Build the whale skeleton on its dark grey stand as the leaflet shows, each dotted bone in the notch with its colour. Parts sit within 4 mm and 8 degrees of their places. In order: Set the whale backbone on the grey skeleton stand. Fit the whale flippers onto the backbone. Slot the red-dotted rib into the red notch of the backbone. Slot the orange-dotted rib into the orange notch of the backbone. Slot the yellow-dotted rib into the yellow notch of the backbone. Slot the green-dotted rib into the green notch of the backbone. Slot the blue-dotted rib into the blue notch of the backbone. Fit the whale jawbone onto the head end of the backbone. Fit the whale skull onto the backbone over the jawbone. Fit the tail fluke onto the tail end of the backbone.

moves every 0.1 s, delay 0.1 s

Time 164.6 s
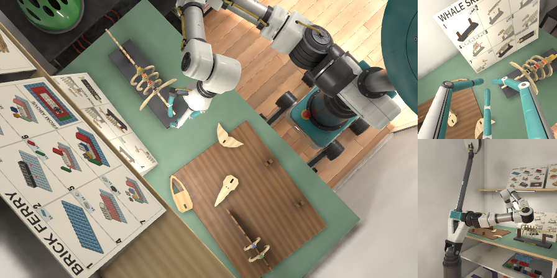C583 R476810300453584474528543586021t500483700i514509700m486508699e495785401

R547499434
R547500434498499499500
R547499434498499499500
R547499435498499499500
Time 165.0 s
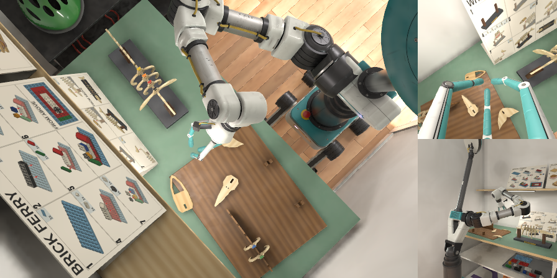C583 R491810277453584472528544585021t500483700i514509700m486508699e487775375

R546500435498500499500
R547502435498500499500
R547502435498499499500
R547503435
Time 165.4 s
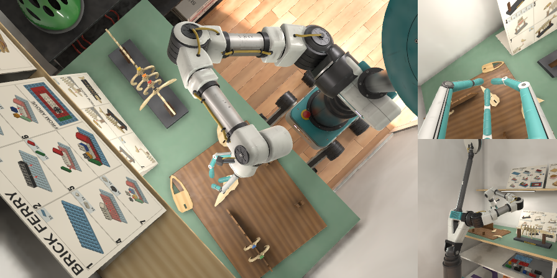C583 R507811254455584471529545585021t500483700i514509700m486508699e488769347

R546503436498499499500
R547504436
R546505435
R546508436498500500500
